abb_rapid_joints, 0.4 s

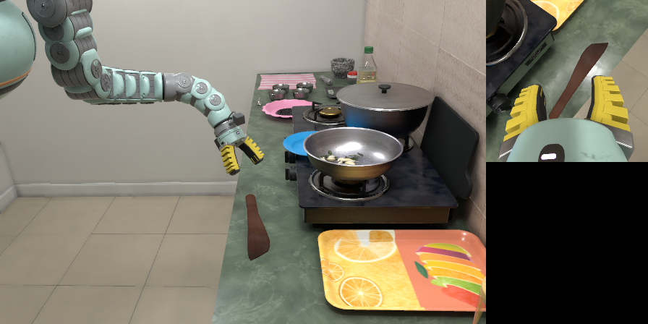R joints 52 1 -35 16 71 22 72, 579 -169 155, 3 -65 -76, -100 -5 0, 62. Torso joints 791. Camera -106 -995 670, 57 70 -43, 76 -65 -5
MoveAbsJ [51.6,0.8,-34.8,15.5,71.0,22.1,72.2], vmax, fine, tool0;
g_MoveTo 62.2;
Set_torso [790.6];

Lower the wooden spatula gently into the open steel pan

MoveAbsJ [51.0,0.8,-34.9,15.8,71.3,22.1,71.5], vmax, fine, tool0;
g_MoveTo 61.0;
Set_torso [753.9];
